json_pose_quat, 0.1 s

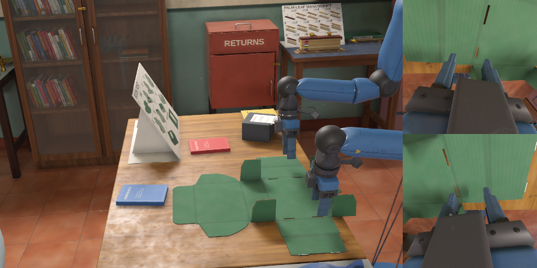R 473 -171 69, 0 20 -98, 0 -98 -20, 50. L 463 152 70, -1 -23 -97, -1 -97 23, 50. Base. Camera 830 1241 788, -4 -91 -41, -100 6 -4
{"right": {"position": [0.473, -0.171, 0.069], "rotation": [0.099, -0.995, -0.001, 0.001], "gripper": 0.050}, "left": {"position": [0.463, 0.152, 0.070], "rotation": [0.114, 0.993, -0.005, -0.005], "gripper": 0.050}, "base": [0.000, 0.000, 0.000]}

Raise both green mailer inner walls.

{"right": {"position": [0.485, -0.207, 0.064], "rotation": [0.060, -0.998, -0.001, 0.001]}, "left": {"position": [0.481, 0.195, 0.065], "rotation": [0.071, 0.997, -0.005, -0.001]}}
